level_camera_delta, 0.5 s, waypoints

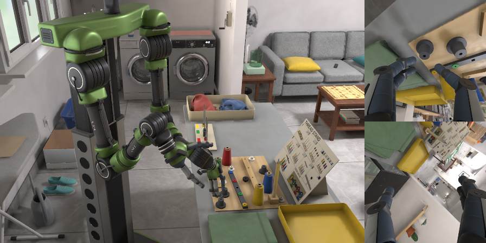R 75 702 1059, 84 50 22, 19 -65 74, 126, tips 0 -75 146, 12 74 147, -12 74 147. L 177 1047 1346, 31 94 -16, 48 -1 88, 37, tips 0 28 145, 12 -26 146, -12 -26 146. Base. Camera 1932, 0 45 89, 100 0 0

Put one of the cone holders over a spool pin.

R500500501i500500500m500500500 L501547498499500500501t500500500i500499500m500500500 B500500500
